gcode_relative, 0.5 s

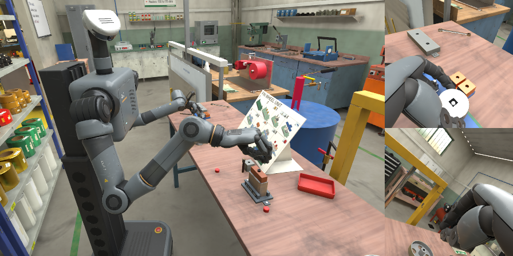R 608 -339 1117, 63 -14 -77, 75 -16 64, 0, tips 16 41 123, 24 52 125, 6 50 124, -13 41 61. L 429 485 907, 62 -10 -78, -3 -99 11, 30, tips 17 -13 124, 26 -73 125, 6 -45 64, -14 -42 56. Base. Camera 426 -885 1485, -4 90 -44, 100 3 -3

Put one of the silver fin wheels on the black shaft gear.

T2 G91 G1 X-0.3 Y0.3 Z-10.5 A0.1 B0.1 C-1.3 S15.4
